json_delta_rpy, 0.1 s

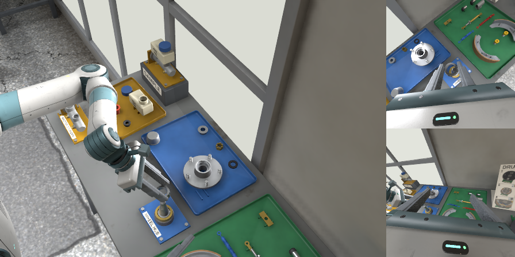R 485 -371 351, 79 44 -43, 30 -89 -35, 128. L 527 -55 157, 46 -28 -84, -52 -85 -1, 42. Camera 301 -598 1130, 33 55 -77, 87 -50 1

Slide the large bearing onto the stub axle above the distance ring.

{"left": {"position": {"x": -0.8, "y": -0.6, "z": -2.4}, "rotation": {"roll": 0.0, "pitch": 0.0, "yaw": -0.3}, "grip": 0.27}}
